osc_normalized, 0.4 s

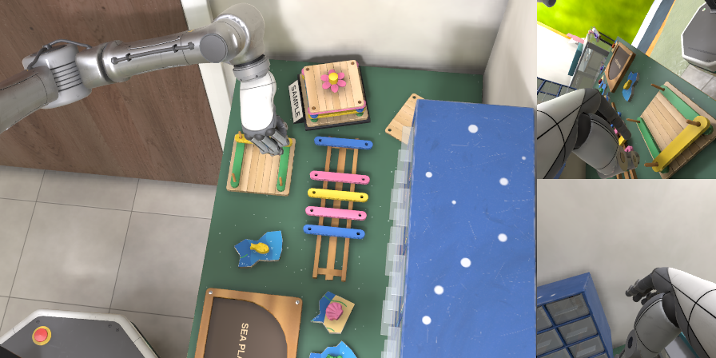R 579 -91 397, 53 58 -63, 81 -56 17, 104, tips 9 -10 133, 25 112 135, 7 113 135, -11 113 131. L 515 477 75, 43 -2 -90, 4 100 -1, 10, tips 15 -32 134, 16 -69 136, 7 -47 80, -11 -43 71. Base. Camera 649 -184 1348, -10 41 -90, 99 9 -7

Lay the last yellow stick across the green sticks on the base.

[0.003, 0.000, -0.002, 0.000, 0.000, 0.000, -1.00, 0.000, 0.000, 0.000, 0.000, 0.000, 0.000, 0.000, 0.000, 0.000, 0.000, 0.000, 0.000, 0.479, -0.338, -0.041, -0.002, -0.151, -0.002, 0.80, 0.000, 0.000, 0.000, 0.000, 0.000, 0.000, 0.000, 0.000, 0.000, 0.000, 0.000, 0.000, 0.000, 0.000, 0.000]
